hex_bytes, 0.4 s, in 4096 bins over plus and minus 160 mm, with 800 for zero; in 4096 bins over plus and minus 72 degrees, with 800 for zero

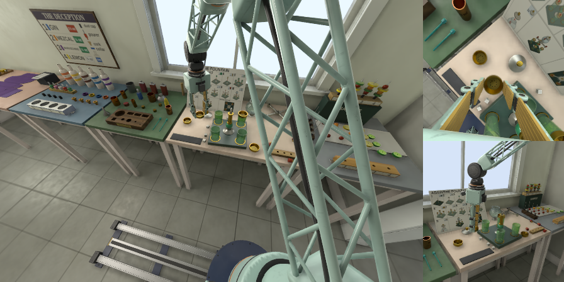R -75 544 722, 0 100 1, 88 0 48, 57. Base. Camera 660, 0 75 66, 100 0 0

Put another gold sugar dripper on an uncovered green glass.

50C9984DC7FE7FF8B2B5A800800800
